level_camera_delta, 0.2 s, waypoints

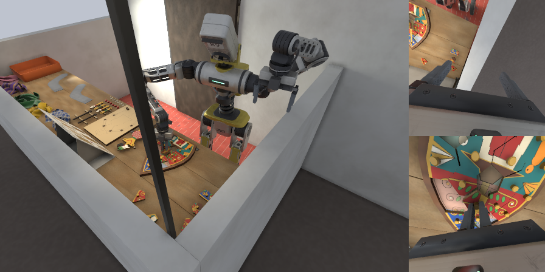R -244 901 925, -2 99 -15, 99 0 -12, 11. L 235 421 654, 0 100 0, 87 0 -49, 110. Base. Camera 960, -1 66 75, 100 1 0

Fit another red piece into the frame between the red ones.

R500518498500500500489 L499500499 B500500500
